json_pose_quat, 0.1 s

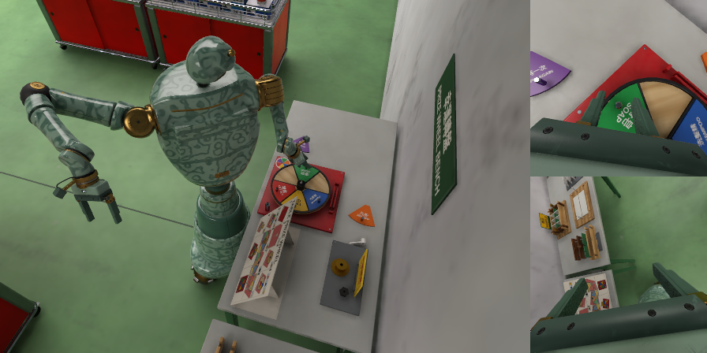R 321 -421 505, 54 2 -84, -57 -73 -38, 110. L 62 446 92, 6 60 -80, 99 -10 0, 44. Base. Camera 1011 -176 1501, -54 23 -81, 36 93 2
{"right": {"position": [0.321, -0.421, 0.505], "rotation": [0.109, -0.895, 0.348, -0.258], "gripper": 0.110}, "left": {"position": [0.062, 0.446, 0.092], "rotation": [0.214, -0.703, -0.635, -0.238], "gripper": 0.044}, "base": [0.000, 0.000, 0.000]}

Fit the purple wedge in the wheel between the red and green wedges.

{"left": {"position": [0.046, 0.462, 0.106], "rotation": [0.173, -0.633, -0.740, -0.150]}}
